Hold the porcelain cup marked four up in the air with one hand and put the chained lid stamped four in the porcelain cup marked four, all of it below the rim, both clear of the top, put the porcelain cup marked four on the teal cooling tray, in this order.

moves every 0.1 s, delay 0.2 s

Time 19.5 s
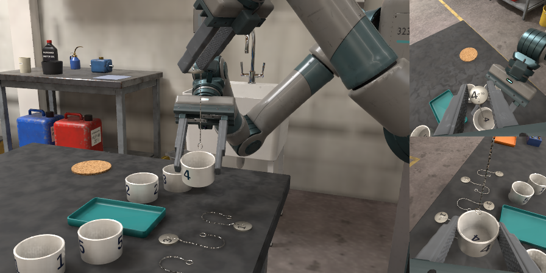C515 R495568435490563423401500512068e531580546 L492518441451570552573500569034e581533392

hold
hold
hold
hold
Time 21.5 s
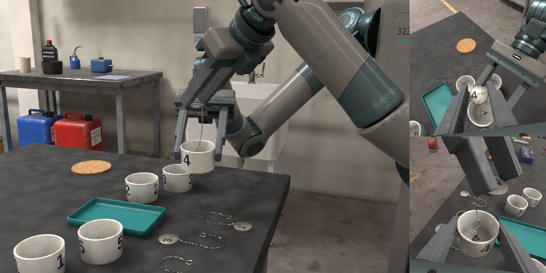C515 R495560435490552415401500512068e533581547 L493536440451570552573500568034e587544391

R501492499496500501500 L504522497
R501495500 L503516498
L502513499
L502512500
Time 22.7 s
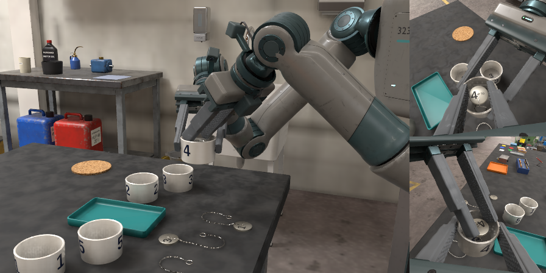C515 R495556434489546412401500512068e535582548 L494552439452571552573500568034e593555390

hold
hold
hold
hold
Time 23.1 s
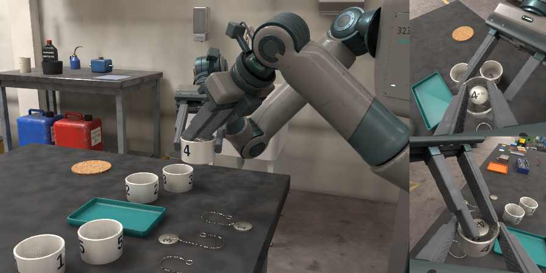C515 R495556434489546412401500512068e535582548 L494552439452571552573500568034e593555390

hold
hold
hold
hold
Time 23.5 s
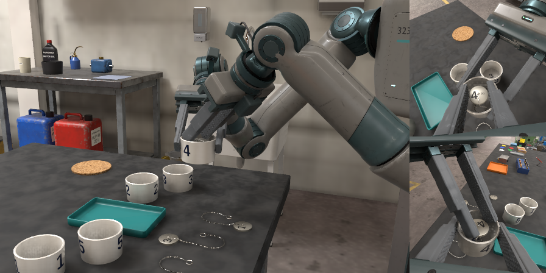C515 R495556434489546412401500512068e535582548 L494552439452571552573500568034e593555390

hold
hold
L502499500500500500510
L502499500500500500504
hold
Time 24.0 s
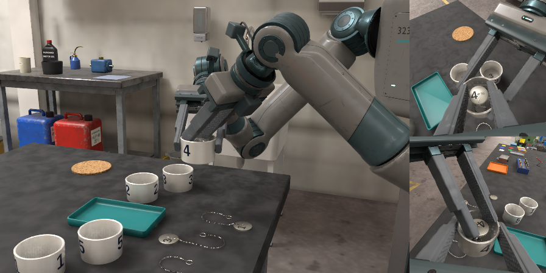C515 R495556434489546412401500512068e535582548 L494552439452570552573500568037e593555391

hold
hold
hold
hold
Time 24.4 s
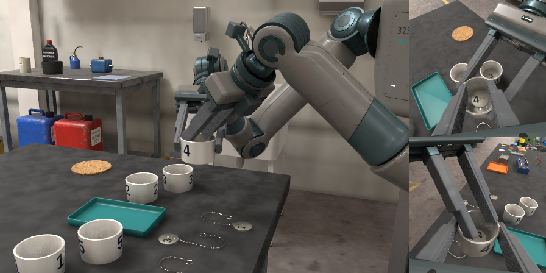C515 R495556434489546412401500512068e535582548 L494552439452571552573500568037e593555390

hold
hold
hold
hold
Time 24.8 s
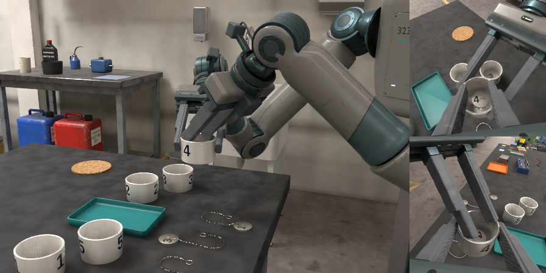C515 R495556434489546412401500512068e535582548 L494552439452571552573500568037e593555390

hold
L502494499
L503489498500500500503
L506480494500499500500e496491497
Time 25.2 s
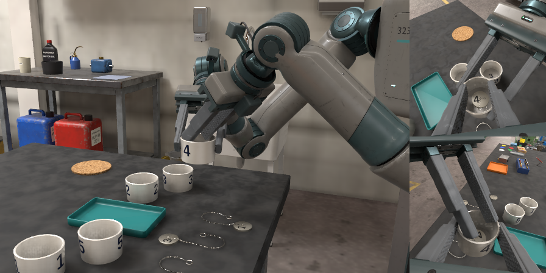C515 R495556434489546412401500512068e535582548 L494552439452571552573500568037e593555390

Re501502495 L511473490500498500517e497490494
R498501499 L520470480500495500500
R494501497 L528472472500492500511
R486504494 L531476467500491500500
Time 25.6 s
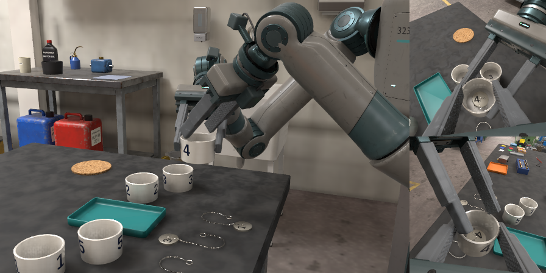C515 R495556434489546412401500512068e535583547 L496546437451571551572500569056e593552388

R478507491501500500500 L529480469500491500503
R467511487 L522485477500494500500
R458514484 L515490485500496500500
R450517482501500500500 L509495492
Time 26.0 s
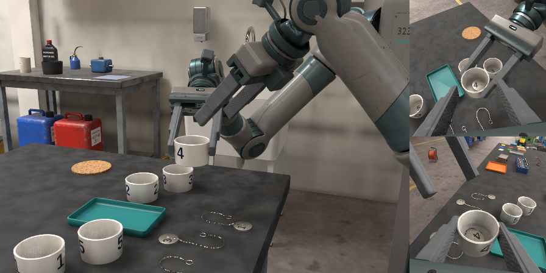C515 R490558432490546412401500512068e533581545 L505538427446571546565500576070e598552381

R446519481501501500500e485483475
R447522481502501500500e486483473 Le499501503
R451523482e488485473
R460523485
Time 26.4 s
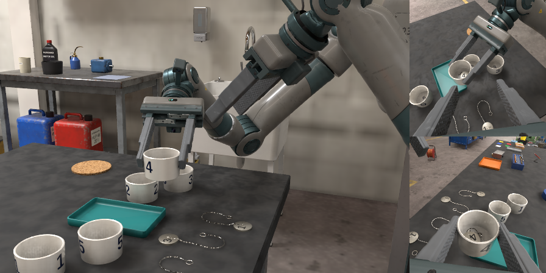C515 R474564427490547412401501511068e528576538 L508537424445571545563500578070e600552379

R469521488
R479516492
R487511495
R494505498
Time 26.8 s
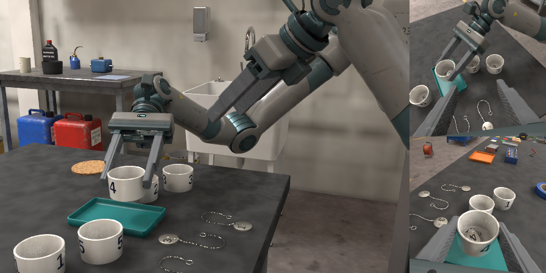C515 R461571422490548413401501511068e525573533 L508537424445571545563500578070e599552380

hold
R500499500
hold
hold
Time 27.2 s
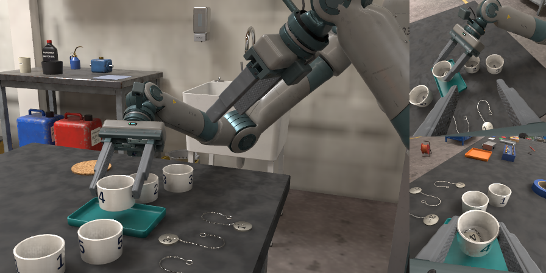C515 R458574421490548413401500512068e525572532 L508537424445571545563500577070e599552380

hold
R501502500
R501506500
R501511500
R502513501
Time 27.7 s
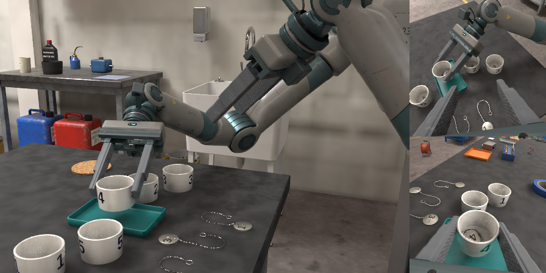C515 R457575421489548413401500512068e525572531 L508537424445571545563500577070e599552380

R502513501
R502512501
R501509500
R501507500
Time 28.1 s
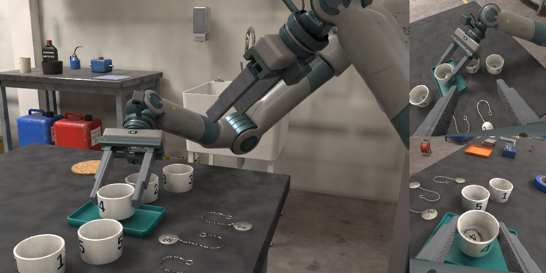C515 R457580421489548413401500512068e526574532 L508537424445571545563500577070e599552380

hold
hold
hold
R501500500
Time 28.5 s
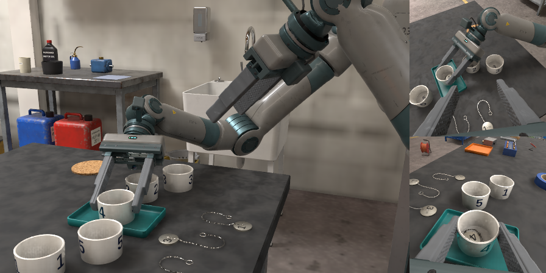C515 R457582421489548413401500512068e527575532 L508537424445571545563500577070e599552380

hold
R501500500500499500515
hold
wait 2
R502496502
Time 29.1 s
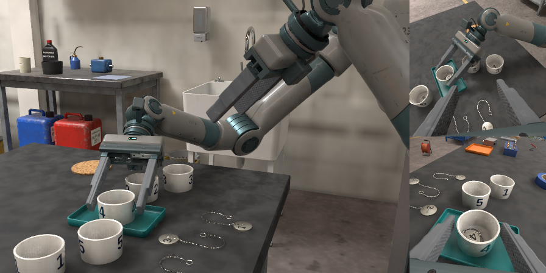C515 R457582421490548413401500511083e527575532 L508537424445571545563500577070e599552380

R502493506
R503487514
R504479524
R505469535e496498523
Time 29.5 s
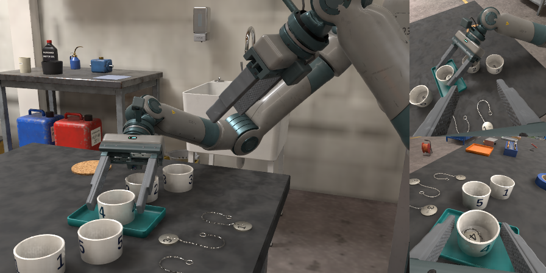C515 R458581422490548413401500511083e527574533 L508537424445571545563500577070e599552380

R506461544
R506459546500500500500
R506460544
R505468536
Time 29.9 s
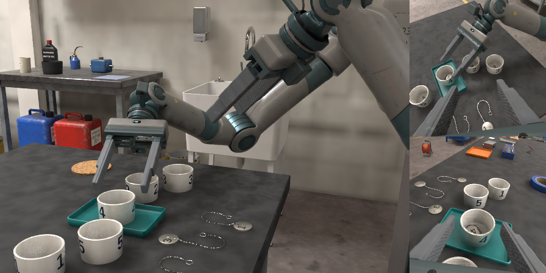C515 R459572433490548413401500512083e525574543 L508537424445571545563500577070e599552380

R504476527
R503485516
hold
hold
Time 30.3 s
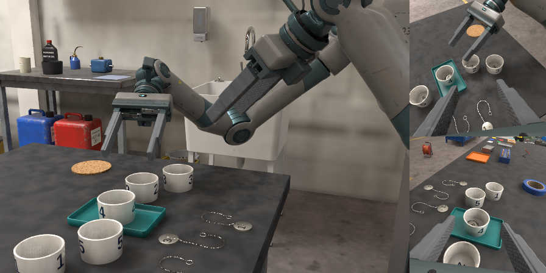C515 R460562444489548413401500512083e524572550 L508537424445571545563500577070e599552380

hold
hold
hold
hold
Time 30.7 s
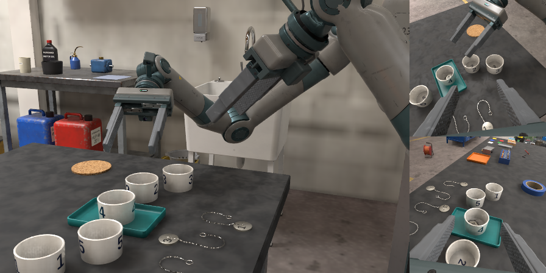C515 R460561446490548413401500512083e524571552 L508537424445571545563500577070e599552380

hold
hold
hold
hold
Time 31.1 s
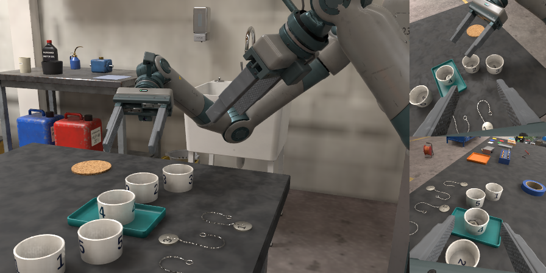C515 R460561446490548413401500512083e524571552 L508537424445571545563500577070e599552380

hold
hold
hold
hold
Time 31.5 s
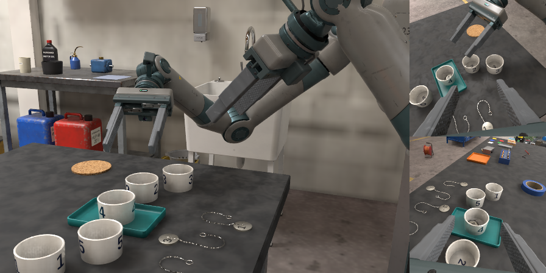C515 R460561446490548413401500512083e524571552 L508537424445571545563500577070e599552380

done
